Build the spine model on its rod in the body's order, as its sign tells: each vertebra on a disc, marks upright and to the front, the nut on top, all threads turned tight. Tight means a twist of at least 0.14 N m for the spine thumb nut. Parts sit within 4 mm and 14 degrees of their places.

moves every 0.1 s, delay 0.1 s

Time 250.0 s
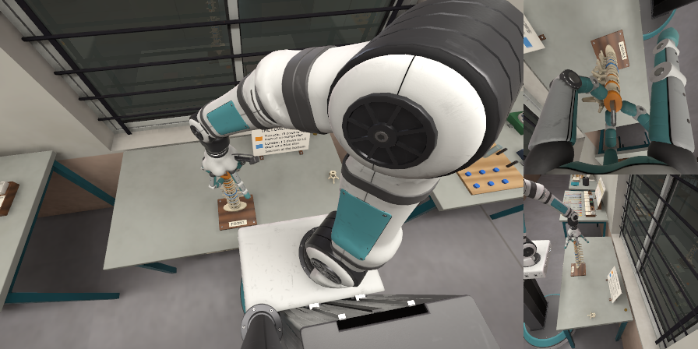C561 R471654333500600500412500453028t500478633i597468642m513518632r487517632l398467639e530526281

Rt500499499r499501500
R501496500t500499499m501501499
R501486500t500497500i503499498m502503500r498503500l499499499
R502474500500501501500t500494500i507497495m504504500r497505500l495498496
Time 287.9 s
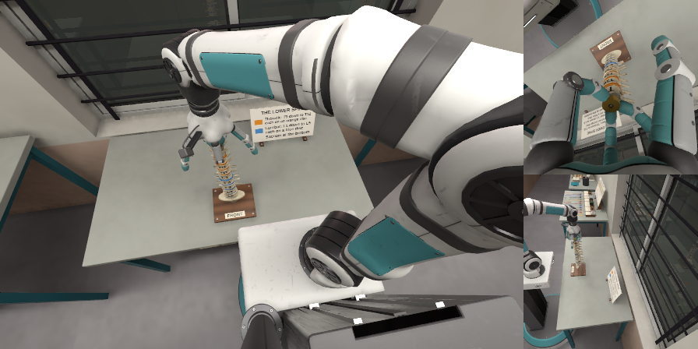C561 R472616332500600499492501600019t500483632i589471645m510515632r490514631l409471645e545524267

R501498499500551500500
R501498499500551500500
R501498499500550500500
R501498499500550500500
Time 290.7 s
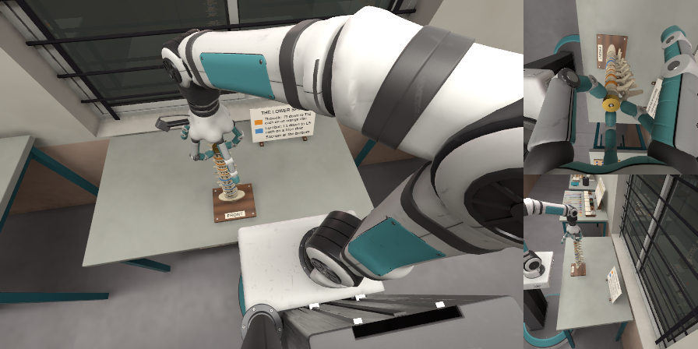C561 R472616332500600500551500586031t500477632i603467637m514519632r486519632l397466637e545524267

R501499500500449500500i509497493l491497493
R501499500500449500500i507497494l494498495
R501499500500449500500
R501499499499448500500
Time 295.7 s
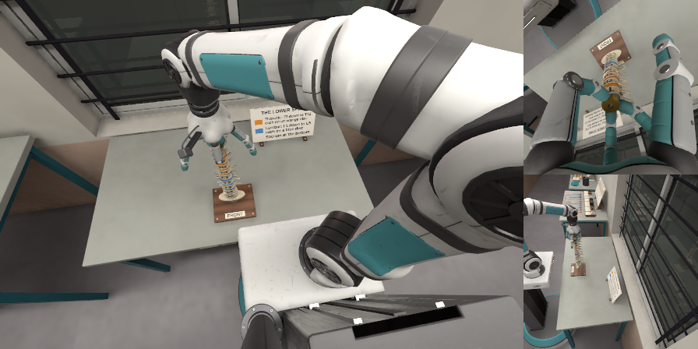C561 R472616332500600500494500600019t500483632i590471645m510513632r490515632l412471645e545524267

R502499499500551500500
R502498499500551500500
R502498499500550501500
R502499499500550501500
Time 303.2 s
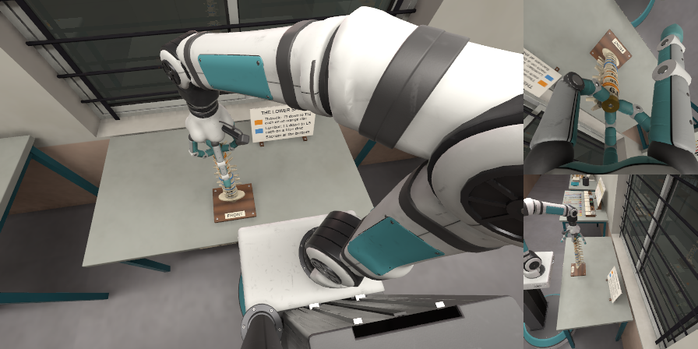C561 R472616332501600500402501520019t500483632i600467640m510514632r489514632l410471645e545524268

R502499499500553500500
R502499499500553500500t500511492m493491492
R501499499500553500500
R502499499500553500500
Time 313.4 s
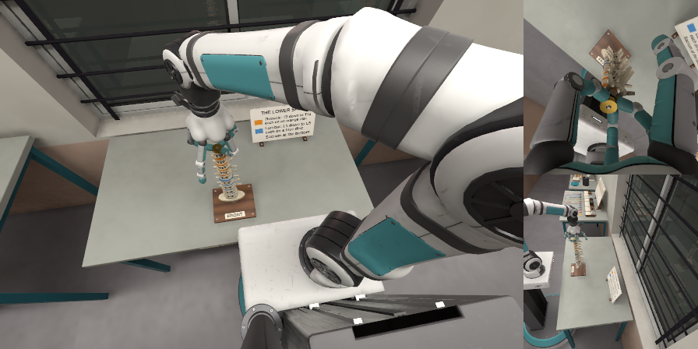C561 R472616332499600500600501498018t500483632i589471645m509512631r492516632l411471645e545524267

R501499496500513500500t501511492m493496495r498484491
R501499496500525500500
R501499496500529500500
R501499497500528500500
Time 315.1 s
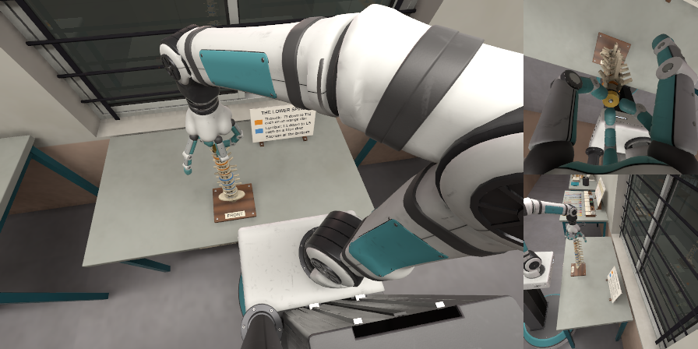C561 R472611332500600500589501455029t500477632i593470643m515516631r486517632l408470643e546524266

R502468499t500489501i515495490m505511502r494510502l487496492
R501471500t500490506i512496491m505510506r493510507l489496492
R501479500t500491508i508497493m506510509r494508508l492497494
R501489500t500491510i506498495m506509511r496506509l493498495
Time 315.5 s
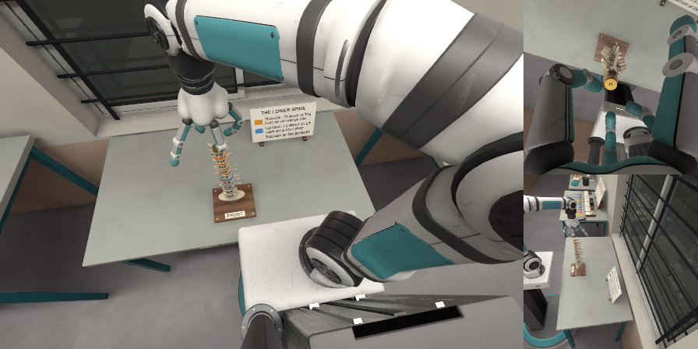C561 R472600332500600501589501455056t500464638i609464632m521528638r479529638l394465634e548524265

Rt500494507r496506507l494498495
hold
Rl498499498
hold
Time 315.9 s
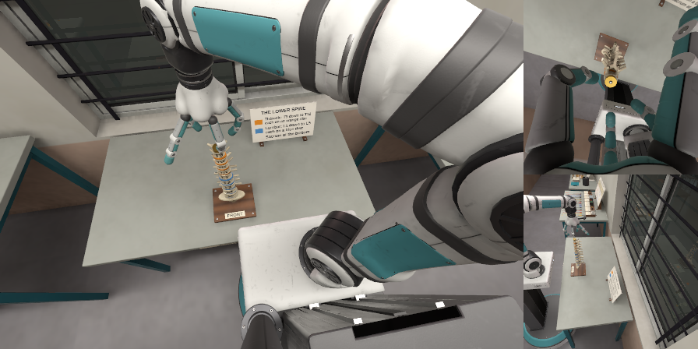C561 R472599332500600500589500455069t500458645i613463629m525535645r475534645l388464630e548524265

hold
R504499508t500499500
R508499518
R511499526
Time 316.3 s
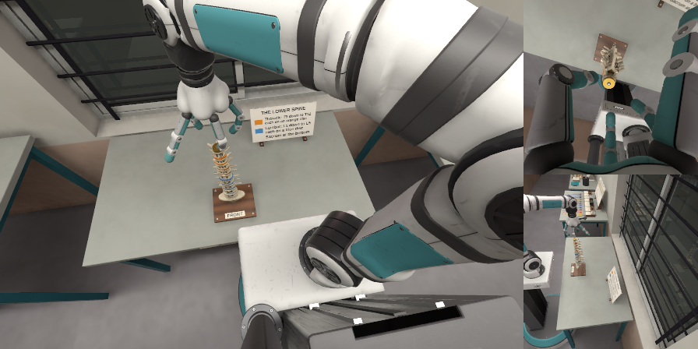C561 R473599336500600500589500455070t500457645i613463629m525535645r475535645l387463629e547524266

R514500532
R516500537
R516499539
R515499535
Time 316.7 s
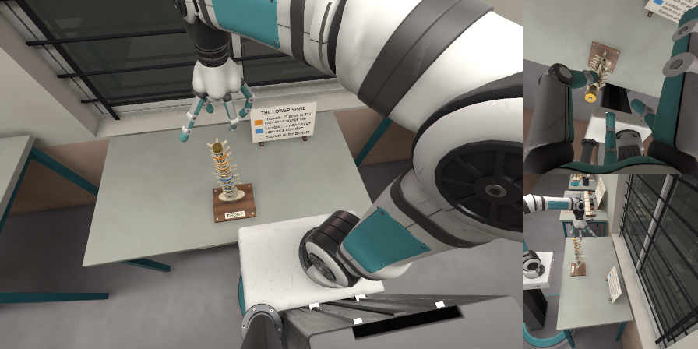C561 R479599351499600500589500455070t500457645i613463629m525535645r475535645l387463629e541524271

R513500529
R510500522
R507499515
R504498507
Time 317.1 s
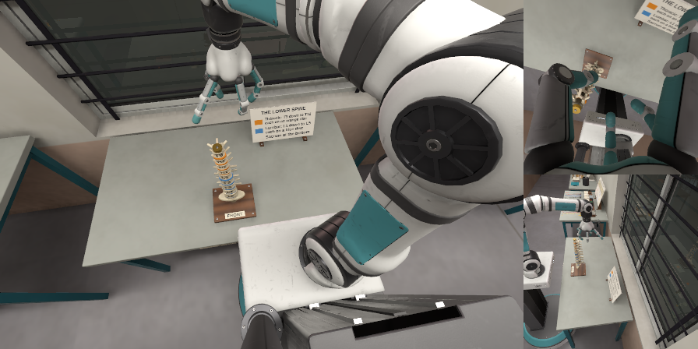C561 R483599362500600500589500455070t500457645i613463629m525535645r475535645l387463629e538524276

R502499501
hold
hold
hold
hold
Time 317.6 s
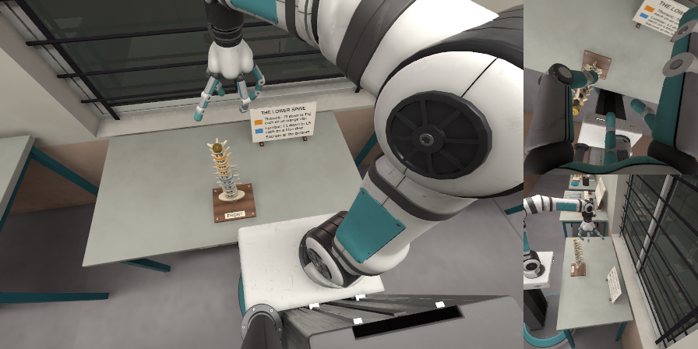C561 R483599362500600500589500455070t500457645i613463629m525535645r475535645l387463629e538524276

hold
R501499498
hold
R502499499
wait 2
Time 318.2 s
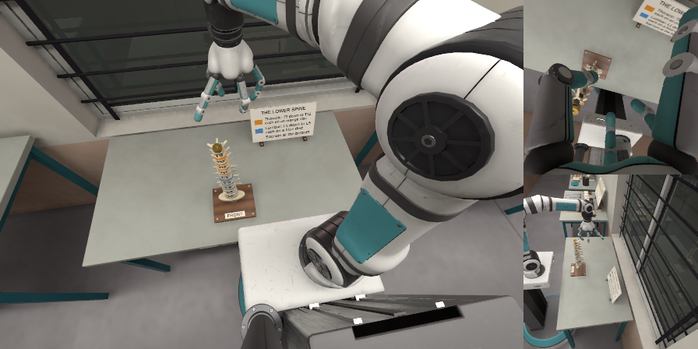C561 R484599362500600500589500455070t500457645i613463629m525535645r475535645l387463629e538524276

hold
hold
hold
hold
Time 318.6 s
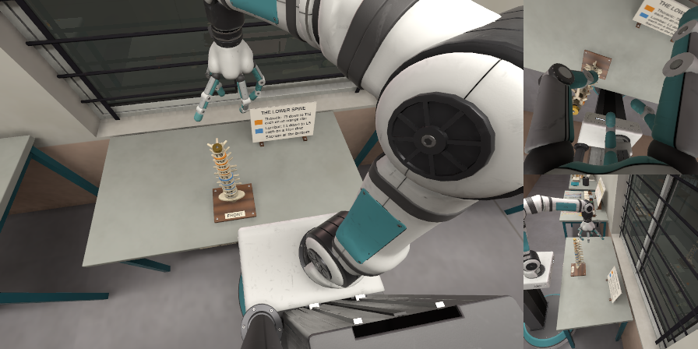C561 R484599362500600500589500455070t500457645i613463629m525535645r475535645l387463629e538524276

hold
hold
hold
hold
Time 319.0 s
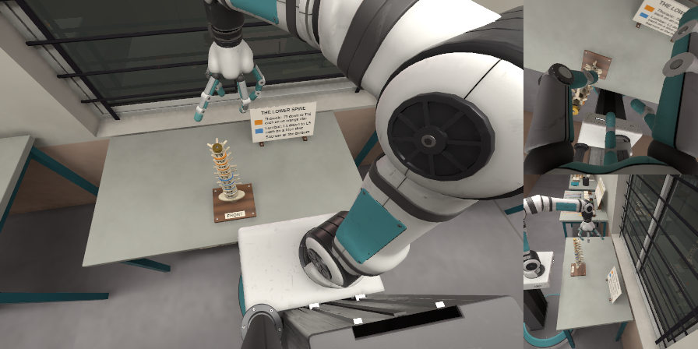C561 R484599362500600500589500455070t500457645i613463629m525535645r475535645l387463629e538524276

done
